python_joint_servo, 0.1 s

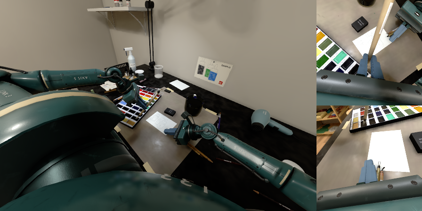R joints 68 -3 -98 74 -63 33 -58, 342 258 16, -27 80 -54, 95 32 0, 0. L joints 82 114 -91 125 -72 54 -39, 322 404 110, 40 -37 -84, -68 -74 0, 10. Torso joints 291. Base. Head 46 41. Camera 87 60 476, 52 54 -66, 72 -70 0
right.servo_j([1.185, -0.052, -1.714, 1.299, -1.100, 0.568, -1.006])
right.gripper.move(0.000)
left.servo_j([1.434, 1.982, -1.588, 2.184, -1.256, 0.949, -0.676])
left.gripper.move(0.010)
torso.move(0.291)
base.move(0.000, 0.000, 0.000)
head.move(0.800, 0.722)

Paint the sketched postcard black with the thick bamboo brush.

right.servo_j([1.186, -0.054, -1.719, 1.294, -1.103, 0.569, -1.002])
left.servo_j([1.429, 1.976, -1.584, 2.188, -1.259, 0.943, -0.666])
left.gripper.move(0.000)
